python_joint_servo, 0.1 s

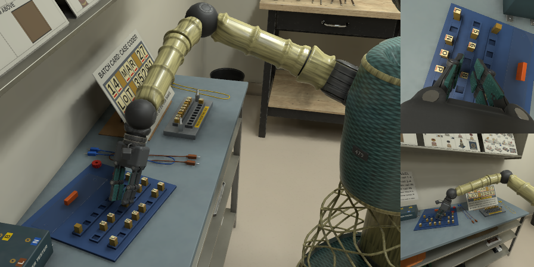R joints 120 45 53 96 104 43 11, 893 -219 55, 44 29 -85, 55 -83 0, 26. Torso joints 452. Base. Camera 1295 830 939, -45 -72 -52, -85 53 1
arm.servo_j([2.088, 0.781, 0.927, 1.669, 1.814, 0.743, 0.194])
arm.gripper.move(0.026)
torso.move(0.452)
base.move(0.000, 0.000, 0.000)

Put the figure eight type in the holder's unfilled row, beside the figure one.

arm.servo_j([2.083, 0.779, 0.923, 1.671, 1.808, 0.734, 0.198])
